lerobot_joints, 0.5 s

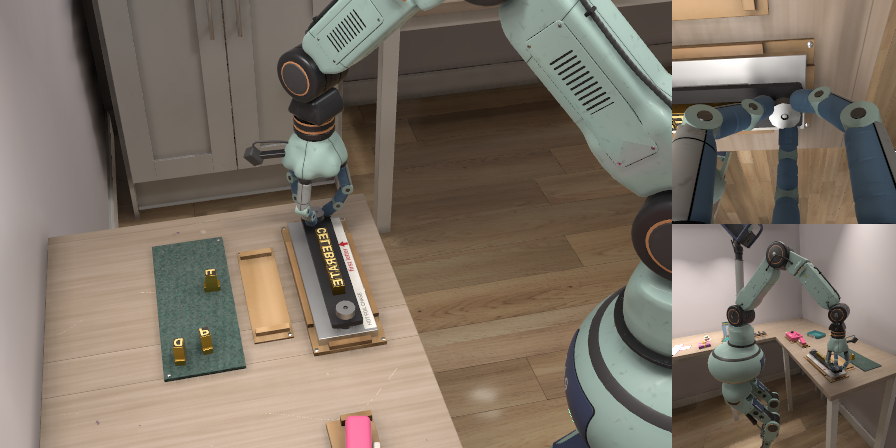R joints 30 33 99 7 40 71, 428 -256 56, 0 1 -100, -28 -96 -1, 20, tips 0 -17 146, 18 4 146, -13 12 146. Torso joints 264. Base. Camera 320 775 922, 6 -76 -65, -100 -7 0
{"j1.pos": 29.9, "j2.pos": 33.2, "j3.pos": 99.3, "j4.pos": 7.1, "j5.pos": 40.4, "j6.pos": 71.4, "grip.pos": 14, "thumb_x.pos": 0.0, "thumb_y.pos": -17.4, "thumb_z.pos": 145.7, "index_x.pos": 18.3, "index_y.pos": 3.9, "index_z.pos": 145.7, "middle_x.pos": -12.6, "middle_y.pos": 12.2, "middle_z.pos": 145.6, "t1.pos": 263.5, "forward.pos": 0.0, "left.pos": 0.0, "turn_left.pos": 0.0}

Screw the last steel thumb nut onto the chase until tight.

{"j1.pos": 29.9, "j2.pos": 33.0, "j3.pos": 99.3, "j4.pos": 7.2, "j5.pos": 40.4, "j6.pos": 98.7, "grip.pos": 3, "thumb_x.pos": 0.0, "thumb_y.pos": -0.4, "thumb_z.pos": 136.7, "index_x.pos": -8.1, "index_y.pos": 2.6, "index_z.pos": 132.6, "middle_x.pos": 1.4, "middle_y.pos": -8.9, "middle_z.pos": 132.7, "t1.pos": 263.6, "forward.pos": -0.1, "left.pos": 0.1, "turn_left.pos": 0.0}
